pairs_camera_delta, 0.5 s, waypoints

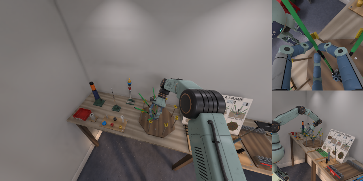R 126 191 657, -37 93 3, -8 -7 99, 19, tips 0 -21 146, 9 5 146, -19 9 147. Base. Camera 740, 0 -75 -67

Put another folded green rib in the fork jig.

position x=+1 y=+4 z=+5 rotation rx=+0.6 ry=+0.6 rz=+0.5 grip=-15 thumb thumb_x=+0 thumb_y=+0 thumb_z=+0 index index_x=-4 index_y=-2 index_z=-2 middle middle_x=+2 middle_y=+1 middle_z=+0 | base forward=+0 left=+0 turn_left=+0.0
